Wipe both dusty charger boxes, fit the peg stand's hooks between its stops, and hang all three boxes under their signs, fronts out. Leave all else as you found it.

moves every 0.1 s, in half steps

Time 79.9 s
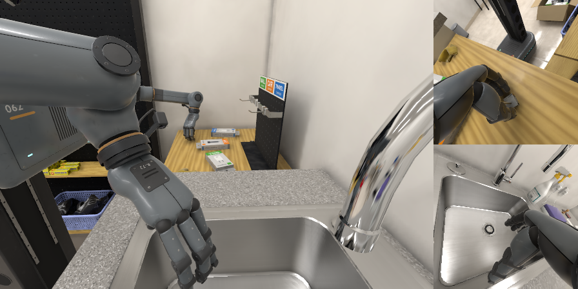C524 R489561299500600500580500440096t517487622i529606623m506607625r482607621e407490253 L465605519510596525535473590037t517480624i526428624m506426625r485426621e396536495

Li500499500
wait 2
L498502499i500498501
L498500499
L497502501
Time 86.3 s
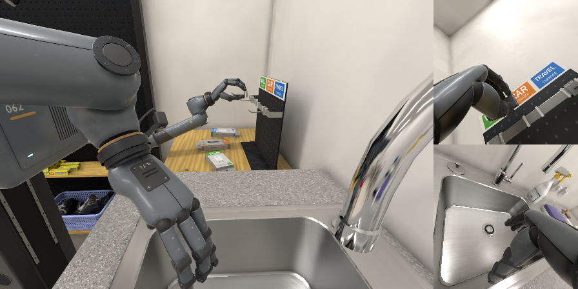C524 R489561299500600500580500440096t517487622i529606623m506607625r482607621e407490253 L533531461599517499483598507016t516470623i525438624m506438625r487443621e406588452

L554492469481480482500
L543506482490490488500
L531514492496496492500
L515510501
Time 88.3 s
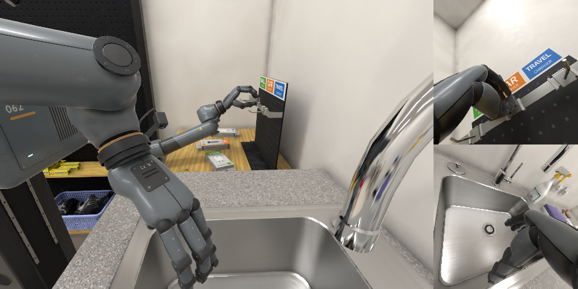C524 R489561299500600500580500440096t517487622i529606623m506607625r482607621e407490253 L545539457598519506481598499016t516470623i525438624m506438625r487443621e418588431

hold
hold
hold
L498506499
L498514499501500503500t502490498m500506498
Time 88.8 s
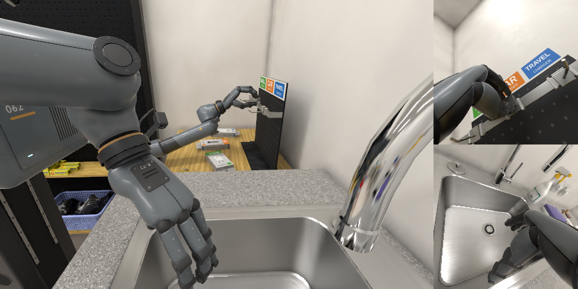C524 R489561299500600500580500440096t517487622i529606623m506607625r482607621e407490253 L545540457598520506480598499016t516470623i525438624m506438625r487443621e417588432

L500518500
L500516500501500503500
hold
L500502500499500502500
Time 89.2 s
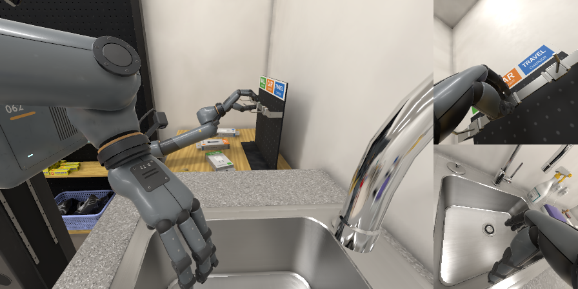C524 R489561299500600500580500440096t517487622i529606623m506607625r482607621e407490253 L545543457598521506479598500016t517470624i525438624m506439625r487443621e416589432

hold
hold
L498500499t501492498i500504499m500504498
Lt500497500i500501500m500501500
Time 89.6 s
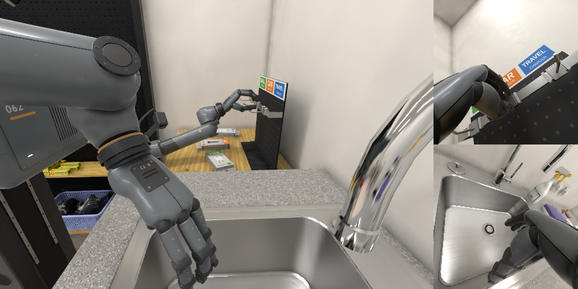C524 R489561299500600500580500440096t517487622i529606623m506607625r482607621e407490253 L545543457597522506478598500016t517470624i525438624m506438625r487443621e416589432

L496500499t500501500i500499500m500499500
L494500500t500501500i500499500m500499500r500498500
L489500500t500502500i500498500m500498500r500497500
L481500499t500502500i500498500m500498500r500497500
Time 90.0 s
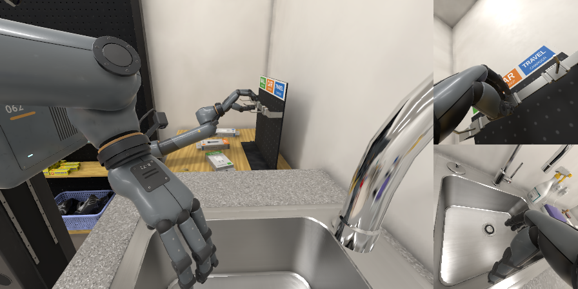C524 R489561299500600500580500440096t517487622i529606623m506607625r482607621e407490253 L544543457597522506478598500019t517472624i525436624m506437625r486442621e415589432

L463500497t500505500i501494500m500493500r499493500
L444500496t500508499i501491500m500491499r499490500e450518509
L429500495i501493500r499490500e436520512
L426500494500502500500t500504500m500496500r499491500e429518514
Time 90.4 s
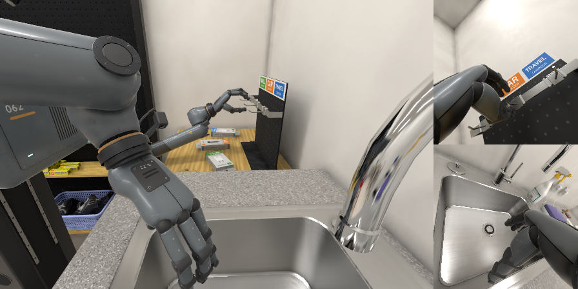C524 R489561299500600500580500440096t517487622i529606623m506607625r482607621e407490253 L532543456597522506478598499035t517479623i526428624m506428624r486432621e404593435

L436500495t500501500
L452500497
L475500499
hold
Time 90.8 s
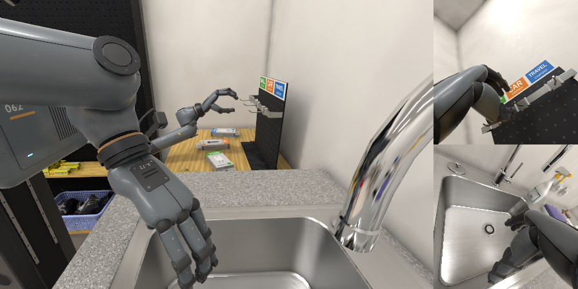C524 R489561299500600500580500440096t517487622i529606623m506607625r482607621e407490253 L522543456597522506478598500037t517480623i526427624m506427625r485426621e394595437

hold
hold
hold
L495508507507506505500t500506501i501494501m500494500r499494500
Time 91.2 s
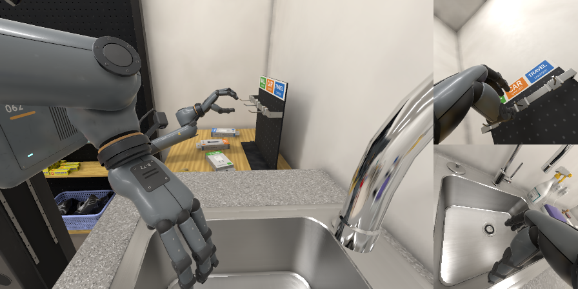C524 R489561299500600500580500440096t517487622i529606623m506607625r482607621e407490253 L522543456597522506478598500037t517480623i526427624m506427625r485426621e394595437

L490518515513514511500t500511501i501489501m500489500r499489500
L482530525520522520500t500516500i501484500m500484500r499485500
L476538531526528527500t500517500i502483500m500483500r498483500
L472542536529532530500t500518499i502483499m500483499r498483500
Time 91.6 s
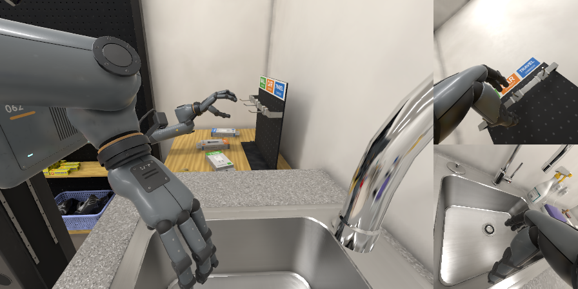C524 R489561299500600500580500440096t517487622i529606623m506607625r482607621e407490253 L518550461594535496467593518070t517496624i528410625m506410625r484410621e385587461

R500500500 L474544535529534530500t500516498i501488499m500484499r499484500
L477546534531534531500
L477546534531534531500i500495499m500495500
L476544536531534531500e504428559
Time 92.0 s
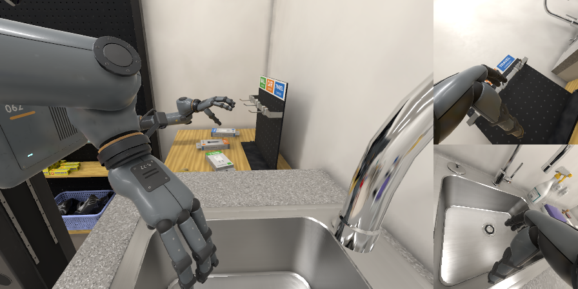C524 R489561299500600500580500440096t517487622i529606623m506607625r482607621e407490253 L512561468581557484456576547096t517512622i529397624m506394624r482394622e380570481

L475544538531532533500e514430550
L476546536531532533500
L477546534531534531500
L477546534531534531500
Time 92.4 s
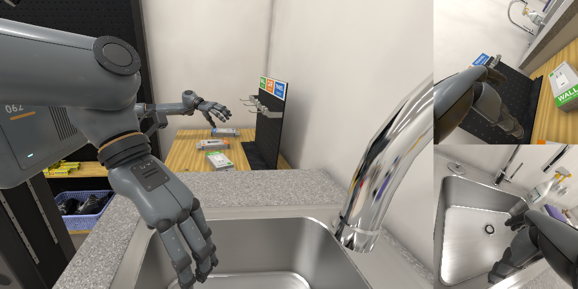C524 R489561299500600500580500440096t517487622i529606623m506607625r482607621e407490253 L506572476561577482456551574096t517512622i529395623m506394624r482394621e384556490

L477546534533532531500
L477546534533532531500
L475546533531532533500
L477546534529532530500
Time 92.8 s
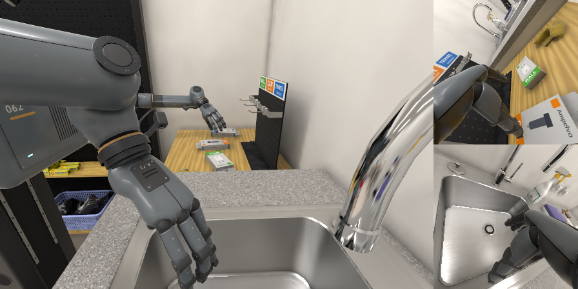C524 R489561299500600500580500440096t517487622i529606623m506607625r482607621e407490253 L500583483537592490469522592096t517512622i529395623m506394624r482394621e394544494

L478544530528530528500
L483534523523522524500
L487524517517516517500
L493512508509508510500
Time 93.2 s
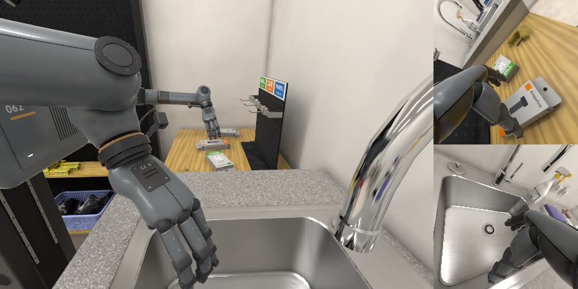C524 R489561299500600500580500440096t517487622i529606623m506607625r482607621e407490253 L496591489521598501484502599096t517512622i529395623m506394624r482394621e403540493

hold
L500498500500500500500
hold
hold
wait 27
